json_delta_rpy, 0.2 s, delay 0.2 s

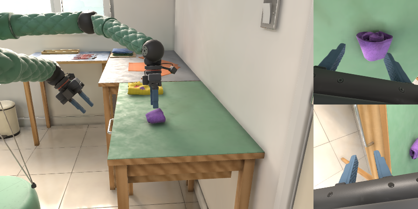R 638 -169 808, 64 1 -77, 77 1 64, 34. L 921 -243 843, 1 -21 -98, 4 -98 21, 82. Base. Camera 856 -1258 1220, 7 93 -35, 100 -7 0

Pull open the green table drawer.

{"right": {"position": {"x": 16.9, "y": 11.4, "z": -23.3}, "grip": 0.29}}
